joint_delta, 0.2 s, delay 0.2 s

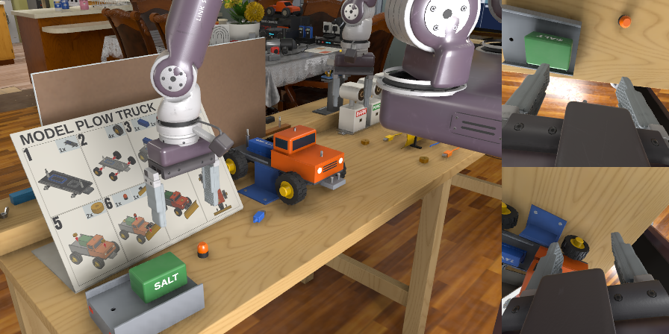R joints -10 28 26 108 2 18 59, 396 -127 1003, 0 1 -100, -78 -63 -1, 67. L joints 50 28 43 87 1 22 -54, 302 471 963, 1 -1 -100, -5 -100 1, 92. Torso joints 844. Base. Camera -259 852 1329, 66 -63 -40, -69 -72 -2

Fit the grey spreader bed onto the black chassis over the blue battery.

R634473521538480465218500 L558620455379488541449500 B500500500
